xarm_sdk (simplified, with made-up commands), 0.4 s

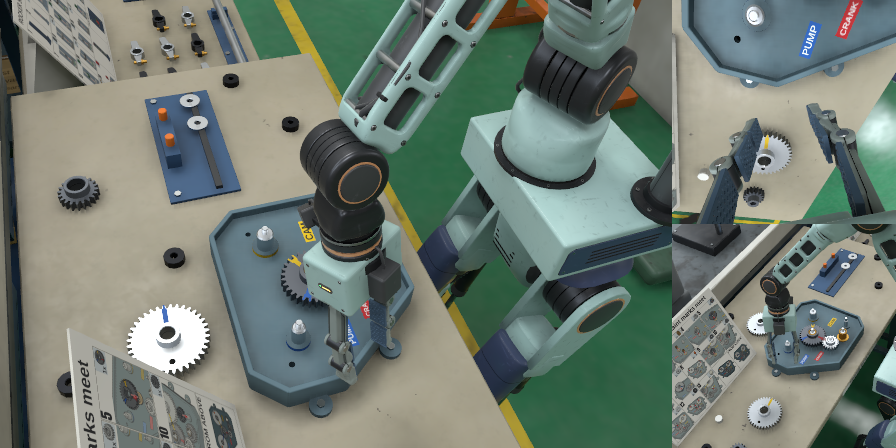R 389 194 126, -11 17 -98, -86 -51 0, 56. Base. Camera 605 551 828, -27 -60 -75, -94 34 7
arm.set_servo_cartesian([388.6, 194.2, 125.7, 179.7, 11.8, -59.5])
arm.set_gripper_position(346)
base.move(0.0, 0.0, 0.0)

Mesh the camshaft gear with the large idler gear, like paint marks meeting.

arm.set_servo_cartesian([384.1, 291.5, 120.9, 179.8, 5.0, -59.5])
